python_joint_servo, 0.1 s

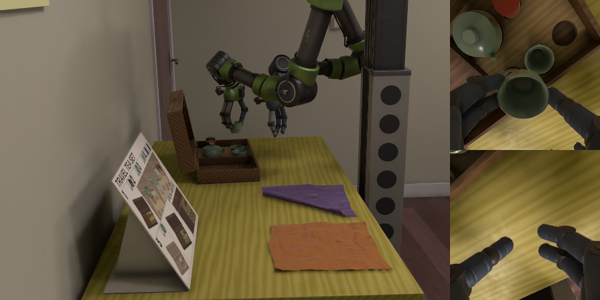R joints -17 -37 132 32 -73 128, 234 -114 114, -7 -1 -100, -38 -92 3, 26, tips 0 -21 144, 12 22 146, -12 22 146. L joints -40 13 92 40 -101 101, 389 -131 142, 0 1 -100, -62 -78 -1, 41, tips 0 29 145, 12 -29 147, -12 -30 146. Torso joints 727. Base. Camera 236 1889 619, 9 -96 -27, -100 -9 -3
right.servo_j([-0.302, -0.649, 2.307, 0.552, -1.277, 2.232])
right.gripper.move(0.026)
right.move_thumb(0.000, -0.021, 0.144)
right.move_index(0.012, 0.022, 0.146)
right.move_middle(-0.012, 0.022, 0.146)
left.servo_j([-0.703, 0.229, 1.610, 0.706, -1.765, 1.770])
left.gripper.move(0.041)
left.move_thumb(0.000, 0.029, 0.145)
left.move_index(0.012, -0.029, 0.147)
left.move_middle(-0.012, -0.030, 0.146)
torso.move(0.727)
base.move(0.000, 0.000, 0.000)

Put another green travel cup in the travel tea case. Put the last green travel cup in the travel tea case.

right.servo_j([-0.302, -0.647, 2.306, 0.553, -1.281, 2.230])
right.gripper.move(0.028)
right.move_thumb(0.000, -0.023, 0.146)
right.move_index(0.012, 0.022, 0.147)
right.move_middle(-0.012, 0.023, 0.147)
left.servo_j([-0.815, 0.415, 1.253, 0.695, -1.663, 1.614])
left.gripper.move(0.026)
left.move_thumb(0.000, 0.018, 0.142)
left.move_index(0.012, -0.019, 0.144)
left.move_middle(-0.012, -0.019, 0.144)
